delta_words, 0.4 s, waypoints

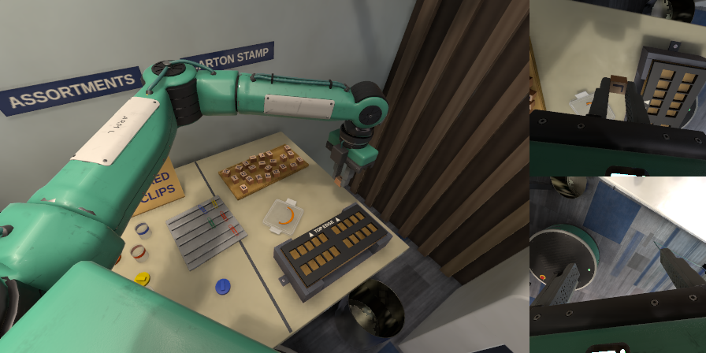R 600 253 -4, 0 100 0, 93 0 -37, 110. L 199 435 422, 0 100 0, 49 0 -87, 21. Base. Head 22 45. Camera 560, 0 71 70, 100 0 0

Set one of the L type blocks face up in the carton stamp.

R right 0 tipaway 0 L right 46 down 11 near 73 tipaway 0 close 21 B500500500 E499500
